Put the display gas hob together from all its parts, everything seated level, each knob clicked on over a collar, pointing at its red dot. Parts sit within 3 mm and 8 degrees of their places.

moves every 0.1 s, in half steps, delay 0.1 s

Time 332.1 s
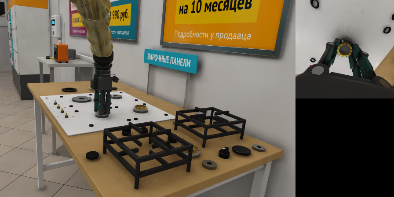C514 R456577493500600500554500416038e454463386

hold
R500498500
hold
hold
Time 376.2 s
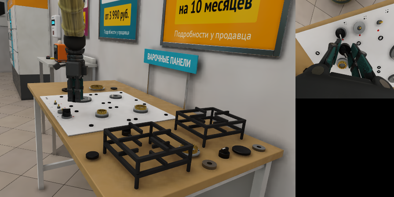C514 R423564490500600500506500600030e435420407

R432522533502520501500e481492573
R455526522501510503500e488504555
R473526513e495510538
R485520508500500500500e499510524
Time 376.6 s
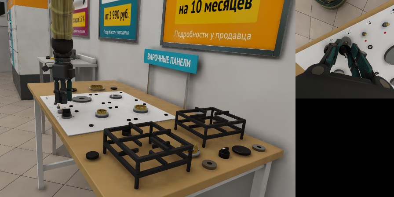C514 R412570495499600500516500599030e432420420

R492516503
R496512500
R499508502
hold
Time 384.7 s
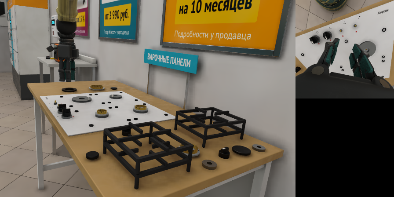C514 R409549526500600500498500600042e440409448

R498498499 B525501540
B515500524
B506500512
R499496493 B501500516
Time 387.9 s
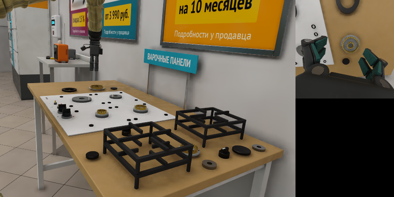C514 R421553626499600499481501598099e432447518

R509512527
R504508511
hold
hold
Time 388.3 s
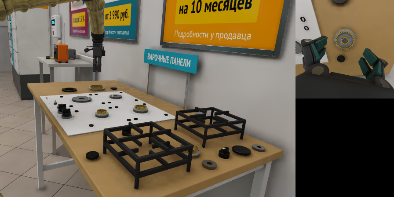C514 R422555631500600500481500598099e431450521

hold
hold
R500510500500504500500
R500522500500510500500
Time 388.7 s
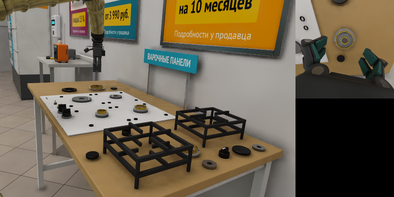C514 R422556631500600500482500598099e431450521

R500534500500520500500
R500540500500530500500
R500546500500534500500e495520511
R500548500500536500500e494522513
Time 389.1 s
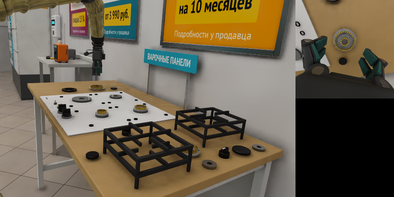C514 R423563631500600500499500600099e429454523

R500550500500534500500e493524514
R500550500500530500500e493524514
R497552501500520500500e495526511
R500548500e497528510
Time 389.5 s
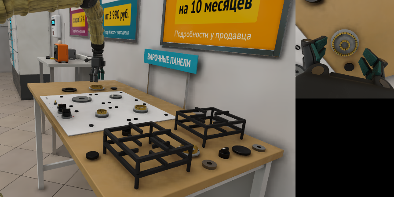C514 R423574631500600500523500597099e428460526

R500536500e499522506
R498522499
R498508499
hold
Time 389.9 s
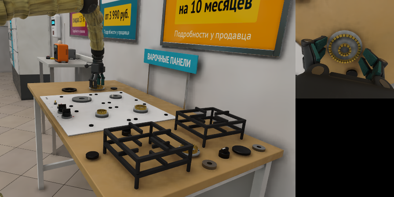C514 R423581631500600500525500597099e428463528

R500498500501500498460
R500498500501500498460
R498498499500500500460
R498500499500500500460
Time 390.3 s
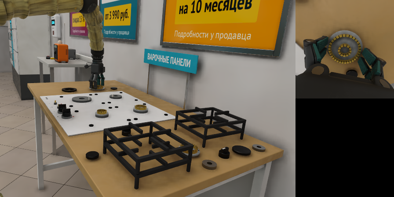C514 R423581631500600500525500597084e428463527

R500500500500500500490
R500500500500500500490
R500500500500500500490
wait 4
R500486500
R499472497
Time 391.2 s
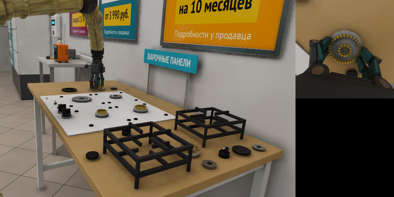C514 R423581631500600500525500597084e428462527

R497452483500498500500
R496442462e521446466
R498452432500494500500
R496476404499488502500
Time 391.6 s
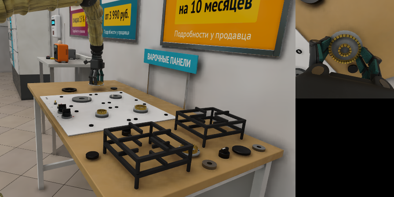C514 R422571626501600501523499597084e432450520

R496490393499486502500e542442434
R495494390497484501500e540448433
R495498390497484501500e535452435
R495500390497486501500e531456437
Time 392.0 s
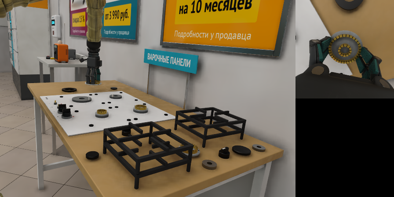C514 R421569602500600501512499599084e440437505

R495502390497486501500e530462437
R494502392497484501500e527464437
R495504390498484499500e524466438
R493504394500486500500e521468441
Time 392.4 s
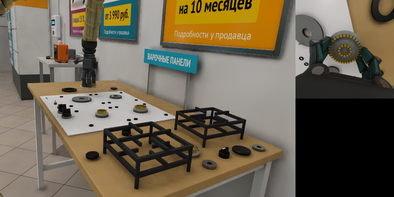C514 R420569578500600500501500600084e446428491

R494508401497488501500e517474448
R496508415497492501500e511480461
R497508438e508486470
R497508456498498499500e507492481
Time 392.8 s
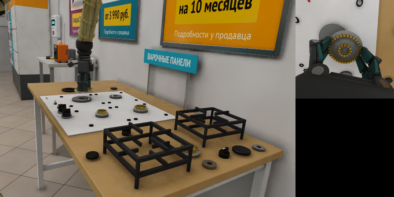C514 R419571558500600500493500600084e448423482

R498508472e503496490
R500508482
R499506488
R498504495
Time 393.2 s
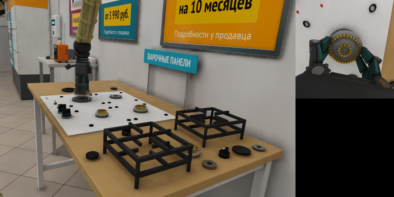C514 R419573552500600500492500600084e449423481

hold
hold
hold
hold
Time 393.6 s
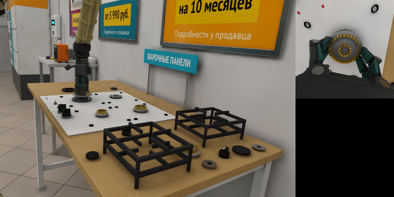C514 R419573552500600500492500600084e448423481

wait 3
R498502499
R498504499
R500508500
R500508500500498500500
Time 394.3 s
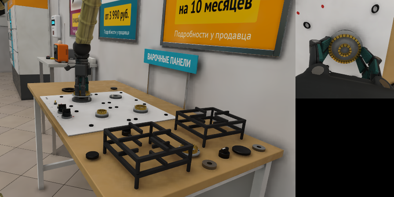C514 R419574552500600500492500600084e448423482

R499510497
R499510497
R500508500
R499508502
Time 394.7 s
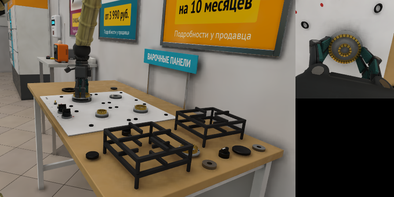C514 R419577551500600500491500600084e448424483

R500510500
R500510500
R498508499
R498508499
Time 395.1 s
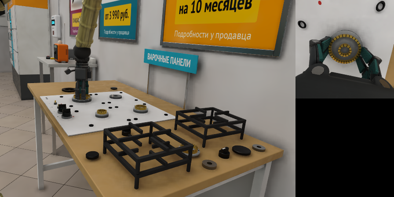C514 R419579551500600500491500600084e448425485

R500498500
hold
hold
R498500499
hold
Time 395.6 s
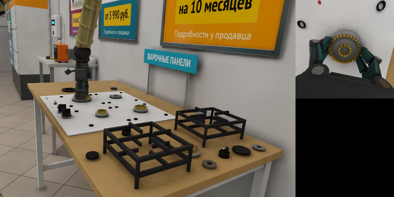C514 R419579551500600500491500600084e448425485

hold
R500498500500500500512
R500500500
hold
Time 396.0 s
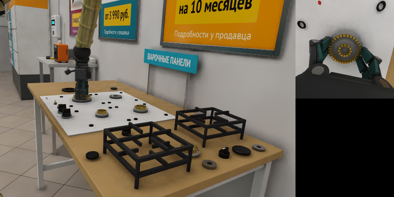C514 R419579551500600500491500600095e448425485

hold
hold
hold
R498486499
R500472504500500500497
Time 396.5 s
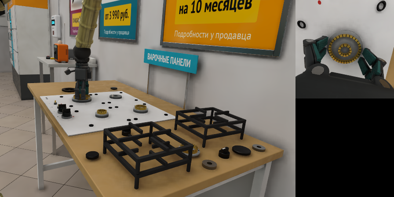C514 R419579551500600500491500600096e448424484

R510464530
R520466559500500500490e510510498
R529478584e511530514
R536488598500500500493e507540530
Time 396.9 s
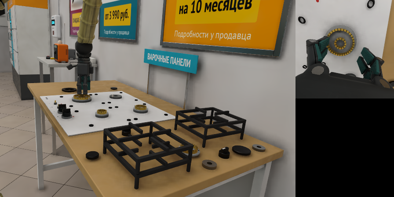C514 R421571560500600500491500600085e449426484

R535494605e501544543
R537494606502500501492e496544549
R537498606e493546550
R537498606501500498493e489550553
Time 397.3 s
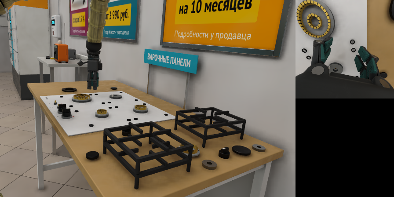C514 R431570586499600499491501600070e449437494

R537498606e486552555
R537498606503500499496e481552555
R537500606e477556560
R537500606e471560562
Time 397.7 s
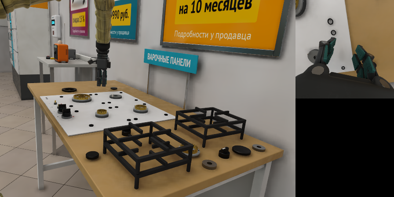C514 R438570606499600499491501600059e445449507

R537502606e467568566
R535504605e460574567
R533506595e457576563
R528510579
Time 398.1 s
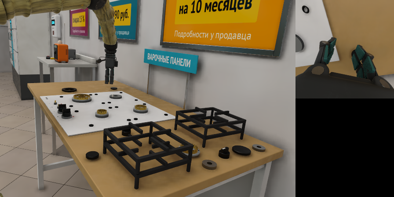C514 R446570629499600499491501600059e436466521

R518512554
R510512530
R505506512
hold
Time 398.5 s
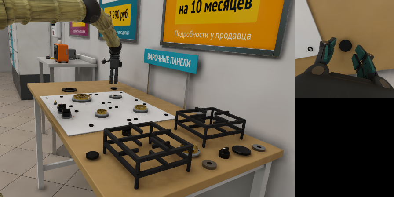C514 R450572639499600499491500600059e431474527

hold
hold
hold
R499512502
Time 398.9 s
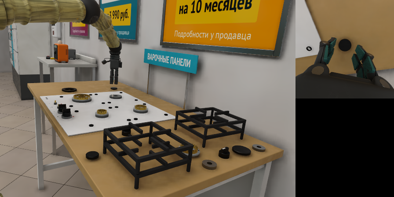C514 R450572639500600500491500600059e431474527

R501524503
R501536503
R502538501
R500530500
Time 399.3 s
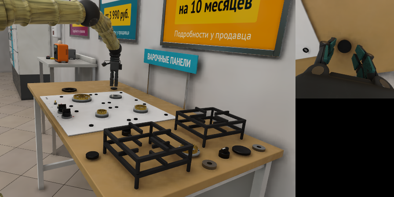C514 R450578640500600500491500600059e430479529

R500518500
hold
hold
R500500500500500500460
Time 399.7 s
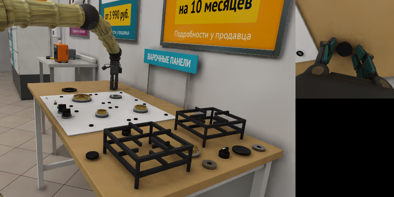C514 R450582640500600500491500600059e430480529

R500500500500500500460
R498500499500500500460
R498500499500500500490
R500500500500500500490
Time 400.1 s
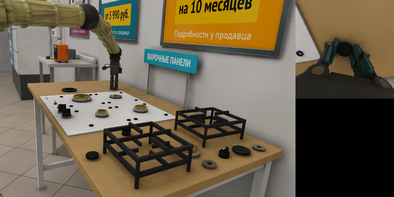C514 R450582639500600500491500600044e430480529

R500500500500500500490
hold
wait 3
R500488500
R499472497e507480490
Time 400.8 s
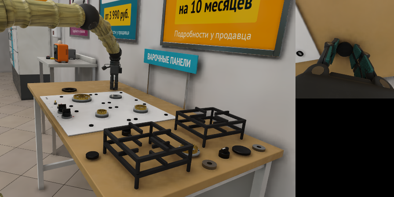C514 R450581640500600500491500600044e430480529

R499452484e521460481
R500442464e534438463
R502452434
R504472408
